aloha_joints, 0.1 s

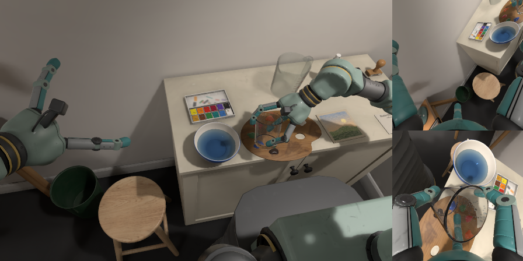R joints 72 37 -65 119 -112 87 -126, 416 -21 920, -3 60 -80, 100 -1 -5, 76, tips 0 -46 147, 38 23 146, -42 23 147. L joints 103 104 -60 117 -87 85 -130, 364 441 1159, 74 -41 -54, -54 -84 -10, 142, tips 0 109 127, 93 -53 131, -93 -53 131. Torso joints 281. Camera 24 279 1563, 55 -12 -83, -19 -98 2
[1.794, 1.812, -1.050, 2.042, -1.514, 1.480, -2.264, 1.00, 0.000, 0.109, 0.127, 0.093, -0.053, 0.131, -0.093, -0.053, 0.131, 1.258, 0.651, -1.135, 2.085, -1.953, 1.512, -2.193, 0.54, 0.000, -0.046, 0.147, 0.038, 0.023, 0.146, -0.042, 0.023, 0.147, 0.281]

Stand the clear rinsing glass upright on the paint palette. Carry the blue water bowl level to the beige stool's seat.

[1.794, 1.812, -1.050, 2.042, -1.515, 1.480, -2.264, 1.00, 0.000, 0.109, 0.127, 0.095, -0.055, 0.128, -0.095, -0.055, 0.128, 1.217, 0.803, -1.127, 2.196, -2.114, 1.419, -2.151, 0.43, -0.001, -0.033, 0.144, 0.025, 0.017, 0.145, -0.021, 0.011, 0.142, 0.281]
